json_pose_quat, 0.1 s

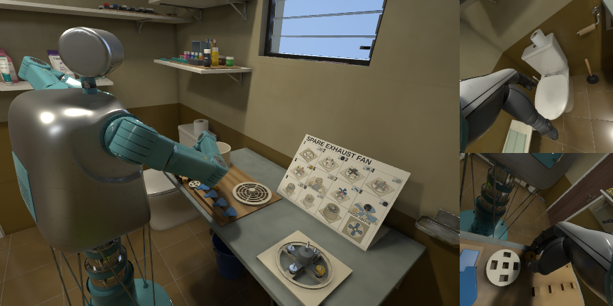R 404 16 29, 0 0 -100, -73 68 0, 23, tips 15 28 124, 24 66 125, 6 66 125. L 366 446 157, 0 0 -100, -91 -42 0, 96, tips 15 12 123, 21 -106 124, 4 -106 125. Base. Camera -194 -767 627, 69 59 -42, 66 -75 4
{"right": {"position": [0.404, 0.016, 0.029], "rotation": [0.001, 0.400, -0.917, -0.001], "gripper": 0.023, "thumb": [0.015, 0.028, 0.124], "index": [0.024, 0.066, 0.125], "middle": [0.006, 0.066, 0.125]}, "left": {"position": [0.366, 0.446, 0.157], "rotation": [0.001, 0.844, -0.537, 0.001], "gripper": 0.096, "thumb": [0.015, 0.012, 0.123], "index": [0.021, -0.106, 0.124], "middle": [0.004, -0.106, 0.125]}, "base": [0.000, 0.000, 0.000]}

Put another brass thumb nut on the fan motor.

{"right": {"position": [0.404, 0.016, 0.023], "rotation": [0.000, 0.400, -0.917, -0.001], "gripper": 0.018, "thumb": [0.015, 0.030, 0.124], "index": [0.024, 0.062, 0.125], "middle": [0.006, 0.062, 0.125]}}
